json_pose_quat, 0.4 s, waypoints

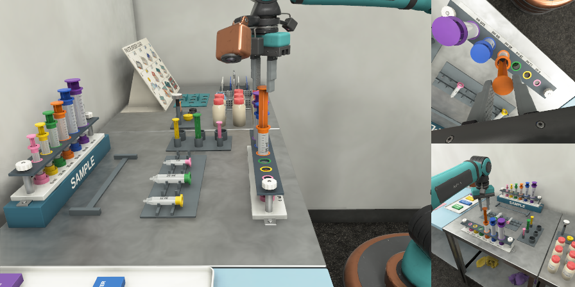R 555 -144 235, 0 0 -100, -50 86 0, 28. Camera 941 641 430, -29 -88 -36, -94 33 -4
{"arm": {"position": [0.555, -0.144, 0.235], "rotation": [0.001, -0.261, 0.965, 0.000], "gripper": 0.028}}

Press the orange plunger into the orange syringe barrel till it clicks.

{"arm": {"position": [0.555, -0.145, 0.175], "rotation": [0.002, -0.261, 0.965, 0.000], "gripper": 0.000}}
